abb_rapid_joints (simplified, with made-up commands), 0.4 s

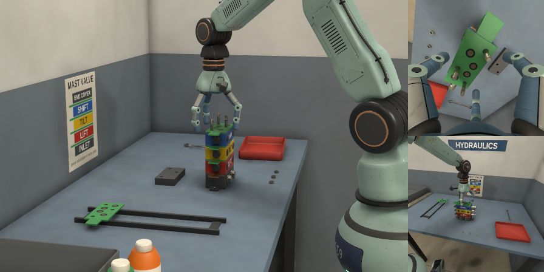R joints 56 18 98 10 59 -37, 267 -400 167, 0 0 -100, 92 -40 0, 107, tips 0 -62 147, 53 31 147, -53 31 146. Torso joints 199. Base. Camera 583 1232 505, -17 -96 -22, -98 17 0
MoveAbsJ [56.2,18.1,97.7,10.2,58.6,-37.4], v10, fine, tool0;
g_MoveTo 107.1;
Set_thumb [0.0,-61.7,146.6];
Set_index [53.3,31.0,146.7];
Set_middle [-53.1,30.6,146.5];
Set_torso [198.7];
Set_base [0.0,0.0,0.0];

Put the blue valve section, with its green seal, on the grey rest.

MoveAbsJ [55.6,20.0,99.7,10.4,54.8,-37.6], v80, fine, tool0;
g_MoveTo 83.6;
Set_thumb [0.0,-49.7,146.6];
Set_index [42.8,24.7,146.7];
Set_middle [-41.6,24.4,146.5];
Set_base [-0.1,0.1,0.0];
